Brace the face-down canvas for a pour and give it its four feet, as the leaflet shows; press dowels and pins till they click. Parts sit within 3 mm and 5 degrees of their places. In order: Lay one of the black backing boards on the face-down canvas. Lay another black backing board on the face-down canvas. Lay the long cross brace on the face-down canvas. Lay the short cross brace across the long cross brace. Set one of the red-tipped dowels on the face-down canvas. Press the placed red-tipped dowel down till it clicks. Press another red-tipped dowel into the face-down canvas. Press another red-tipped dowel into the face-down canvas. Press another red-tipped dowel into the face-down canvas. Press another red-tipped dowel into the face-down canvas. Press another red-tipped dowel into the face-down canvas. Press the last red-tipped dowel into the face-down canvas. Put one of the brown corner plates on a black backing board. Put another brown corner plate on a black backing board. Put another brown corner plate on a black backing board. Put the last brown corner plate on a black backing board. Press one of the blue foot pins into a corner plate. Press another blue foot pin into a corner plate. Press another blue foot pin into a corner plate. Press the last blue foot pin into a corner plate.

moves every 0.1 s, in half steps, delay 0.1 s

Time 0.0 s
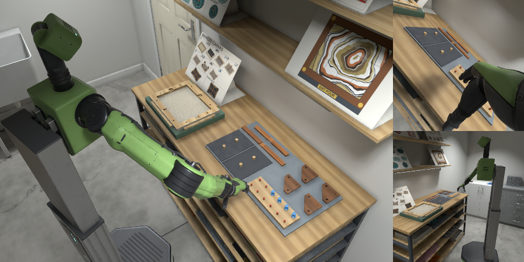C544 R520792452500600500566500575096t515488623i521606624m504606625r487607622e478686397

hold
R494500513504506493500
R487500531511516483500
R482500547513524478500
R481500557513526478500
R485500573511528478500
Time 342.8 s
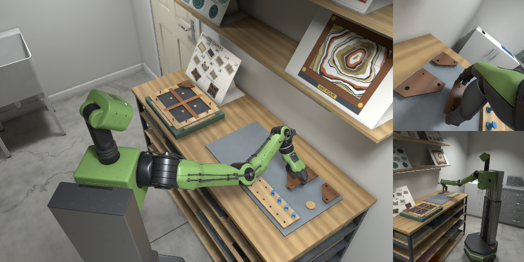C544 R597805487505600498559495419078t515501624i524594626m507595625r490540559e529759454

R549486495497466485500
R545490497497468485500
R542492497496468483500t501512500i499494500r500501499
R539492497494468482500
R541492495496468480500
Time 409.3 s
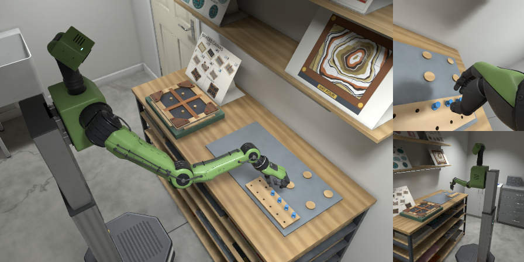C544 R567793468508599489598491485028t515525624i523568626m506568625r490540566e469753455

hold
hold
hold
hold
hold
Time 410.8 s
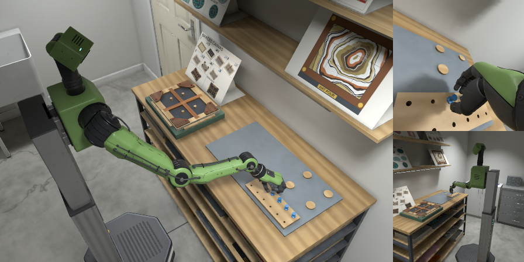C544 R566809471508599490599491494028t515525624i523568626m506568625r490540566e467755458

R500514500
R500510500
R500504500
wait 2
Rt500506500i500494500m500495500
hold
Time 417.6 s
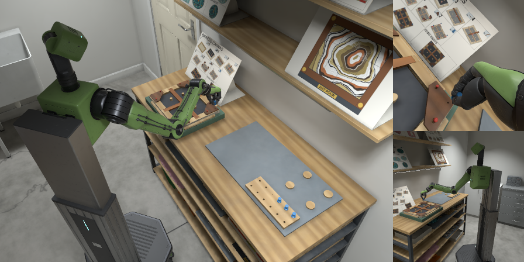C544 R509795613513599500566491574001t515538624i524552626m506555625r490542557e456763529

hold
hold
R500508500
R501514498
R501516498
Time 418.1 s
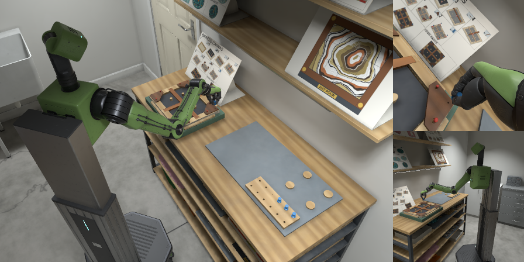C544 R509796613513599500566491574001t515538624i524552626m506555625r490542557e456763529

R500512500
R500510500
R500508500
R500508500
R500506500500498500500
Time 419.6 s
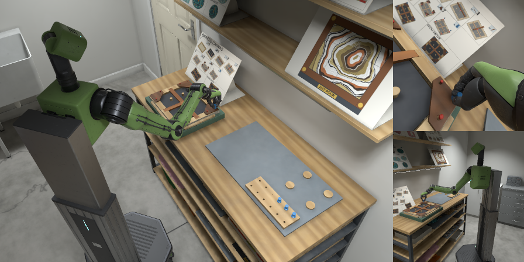C544 R509802613514599501565490575001t515538624i524552626m506555625r490542557e455764528

R498530496
R499532495
R499532495
hold
R498516496
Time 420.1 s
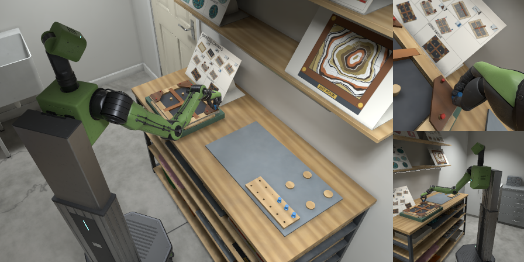C544 R509803613514599501565490576001t515538624i523552625m506555624r490542557e455764528

R499508497
R498504499
R498500499
R498500499
hold
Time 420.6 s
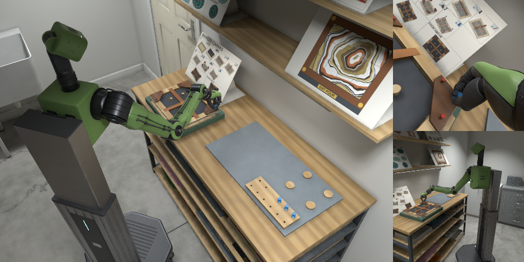C544 R509803613513599500565491576001t515538624i523553626m506555625r490542557e455764528

Rt499507498i499494498m501497499
hold
Rt499505499i499496499m500498500
Rt500502500i499499500m499499500
Rt500499500i499501500m499500500
Rt500498500i500503500m500502500
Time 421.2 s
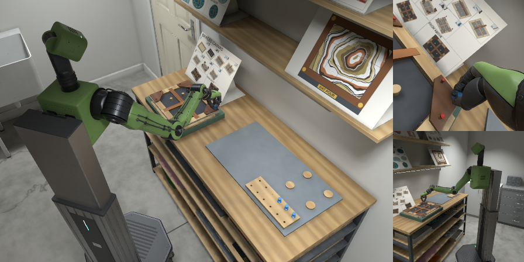C544 R509803613513599500565491576002t515537624i523553626m506556625r490542557e455764528

Rt500496500i500505500m500503500
R500500500t500495500i500505500m500505500
Rt500489500i500516500m500512500r500499504
Rt500492500i500516499r500499505
Rt500494500i500509499r500498506
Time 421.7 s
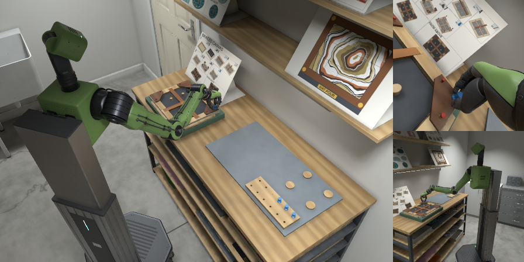C544 R509803613513599500565492576024t515528624i523567626m506567625r490541560e455764528

Rt500496500m501502500r500499505
R500498500i500498500
R500490500r500500502
R500480500
R504470500501502498500t500501500
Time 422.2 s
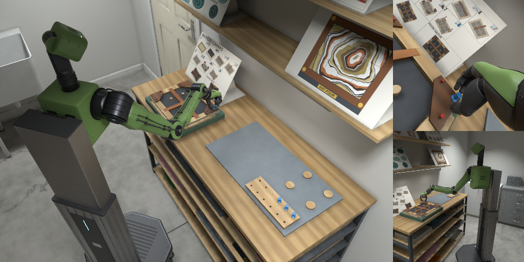C544 R509801613513599500565492575029t515524624i523568625m507569625r490540565e455764528

R512468503
R536478505500506500500
R560492507499512502500
R577500508502514501500
R577504503502514501500
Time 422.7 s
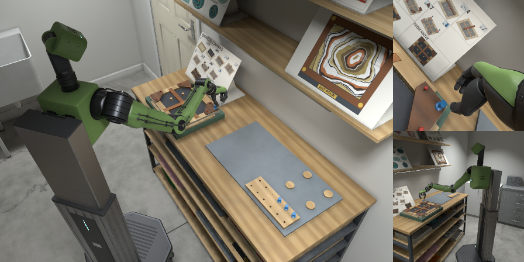C544 R521796614513599499571491570028t515525624i523568625m507569625r490540566e461756534

R548502498502510501500
R515498497
hold
hold
hold
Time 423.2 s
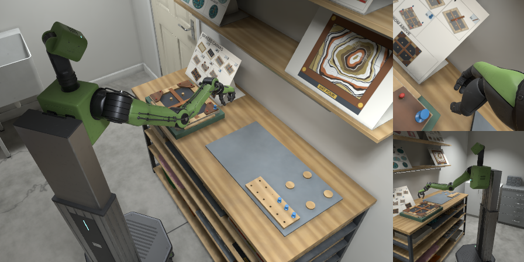C544 R527796614513599499574491567028t515525624i523568625m507569625r490540566e463752536

hold
hold
R501500498
hold
R500500500
hold
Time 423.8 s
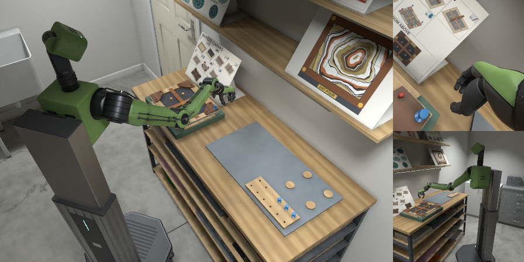C544 R527797614513599499574491567028t515525624i523568625m507569625r490540566e463752536

hold
B500500498
B501500490
B502500479
R501500498 B503500468
R502500496 B503500458
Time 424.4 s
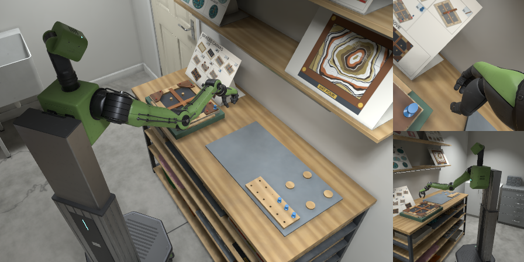C544 R534797605513599498578491562028t515525624i523568625m507569625r490540566e466752531

B504500449
R501500498500500500500 B505500441
B506500435
B506500429
R501500498 B506500425
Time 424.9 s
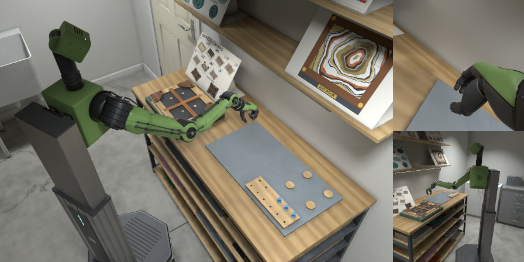C544 R557797566512599495590491543028t515525624i523568625m507569625r490540566e474752510

B506499422
B507499421
B507499422
B506499424
B506499428
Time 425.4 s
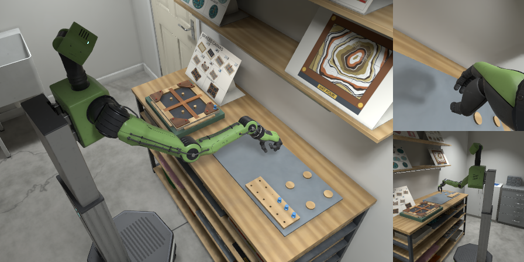C544 R573797510510599492599491514028t515525624i523568625m507569625r490540566e476752481

B505499434
B505500441
B504500449
R500498502 B504500457
B503500466
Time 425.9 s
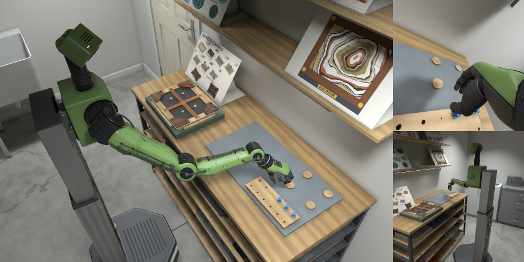C544 R573797471508599490599491494028t515525624i523568625m507569625r490540566e473752463

R499500502 B502500477
R499500503 B501500488
R499498504
hold
R500500500
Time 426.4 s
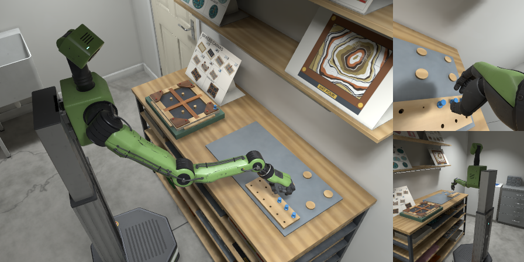C544 R572797460508599490599491489028t515525624i523568625m507569625r490540566e471752456

hold
hold
hold
hold
R500526506500498500500
R501550508500494500500
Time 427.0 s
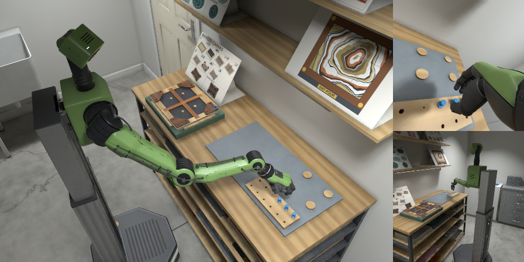C544 R572797460508599490599491489028t515525624i523568625m507569625r490540566e471752456

R500554506500494500500
R501546504500496500500
R499536503
R498526501500498500500
R499518498
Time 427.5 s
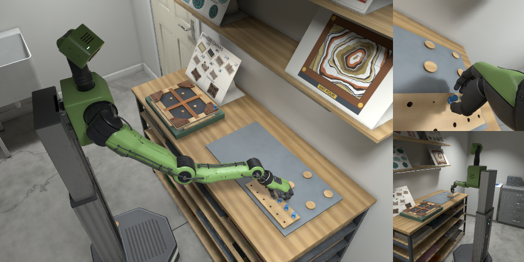C544 R572810461508599490599491493028t515525624i523568625m507569625r490540566e472752459

R499512498
R500506500
hold
hold
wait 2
Rt500504500i500496500m500496500
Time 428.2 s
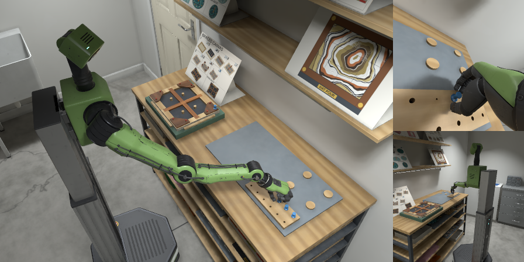C544 R572812461508599490599491493028t515525624i523568625m507569625r490540566e472751459

hold
Rm500496500
Rt500503500i500496500m500496500
Rt500503500m500496500
Ri500496500m500495500
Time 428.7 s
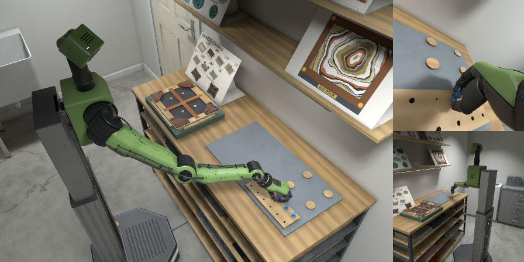C544 R572812461508599490599491493017t515530624i523562625m507562625r490540566e472751459

Rt500503500i500496500m500495500
Rt500503500i500496500m500495500
Rt500503500i500496500m500495500
Rt500503500i500496500m500495500
Rt500503500i500496500m500495500
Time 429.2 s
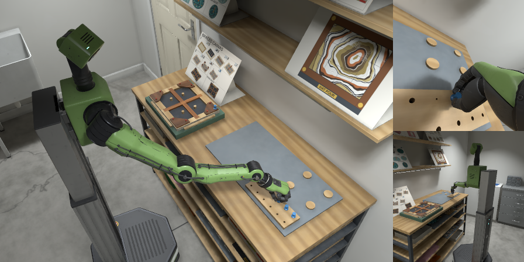C544 R572812461508599490599491493007t515534624i523557625m507556625r490540566e472751459

Rt500504500i500496500m500495500
Rt500499500i500495500m500499500
Rt500503499i500499499m499498499
Rt500508498i499498499m499496498r500500498
Rt501508498m499497498r500500497
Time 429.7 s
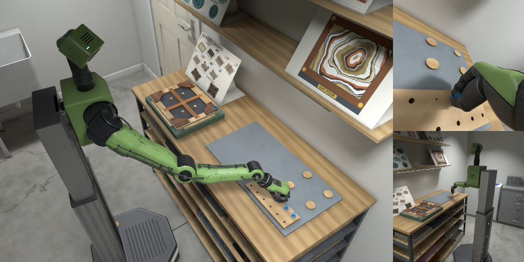C544 R572812461508599490599491493003t515535624i524554625m506553626r490540565e472751459

R499494503t500505499
R499482503i499497499r500500497
R500470500497500499500m500497499
R500460500r500501498
R493450498498502501500
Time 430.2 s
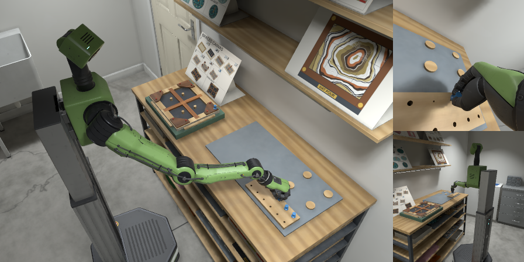C544 R572807461509599489599491494002t515536624i523555626m506552625r490540561e471752458

R481436494498506501500
R463432489500512500500
R444440489503516501500t500506498i500497499r500501499
R449458492503514501500t500507498i500496499m500497499r500501498
R476480497
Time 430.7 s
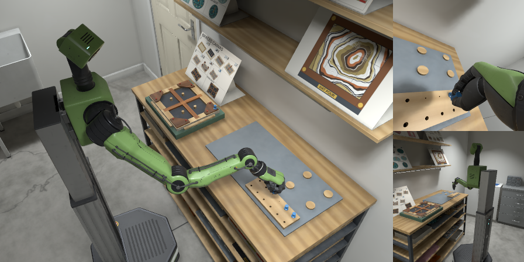C544 R561790459508599489598491484002t515536624i524554625m506552625r490542560e463759450

Rr500500498
R503502501t500506499
Rt500505499i499497499
Rr500500501 B499500504
B496500516
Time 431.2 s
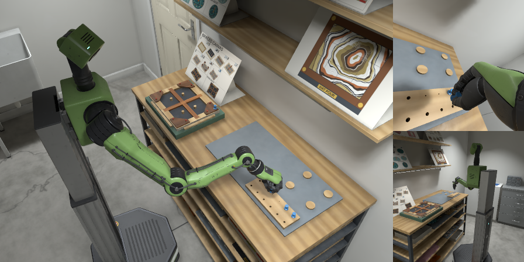C544 R561790459507599489598491483002t515536625i524554626m506552626r490542558e463759450

B492500534
R499498504 B489500549
R497498505 B487499560
B485499565
B485499564
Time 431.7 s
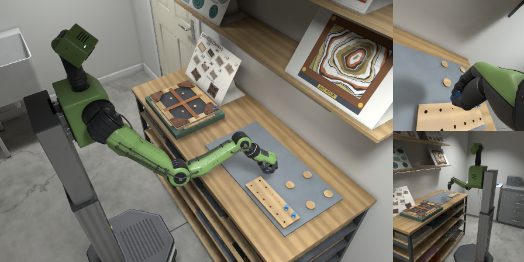C544 R560790493509599491600491502002t515536625i524554626m506552626r490542559e465759465

R500500500500500500500 B486499559
R500500500 B489499549
B492500534
R502500498 B496500516
B500500507
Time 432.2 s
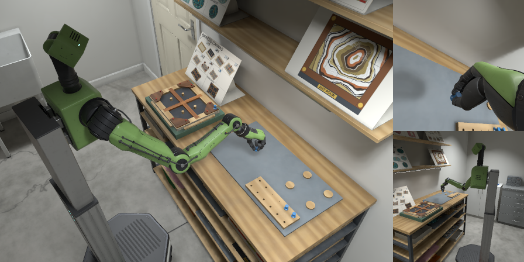C544 R553790519510599492598491518002t515536625i524554626m506552626r490542559e465759477

R502502498 B503500512
B505500524
B506500536
R498498506 B508500547
B510500556
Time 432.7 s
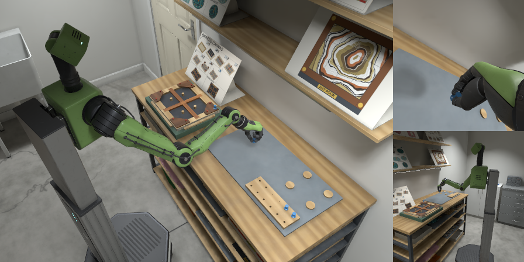C544 R552790537511599493596491526002t515536625i524554626m506552626r490542559e467759486

R500500502 B512501563
B512501569
B513501573
B514501576
B514501577
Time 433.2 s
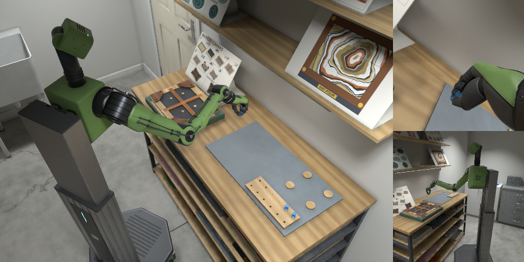C544 R539790588512599496586492550002t515536625i524554626m506552626r490542559e470759516

B513501576
B513501573
B513501568
B511501562
B510501554
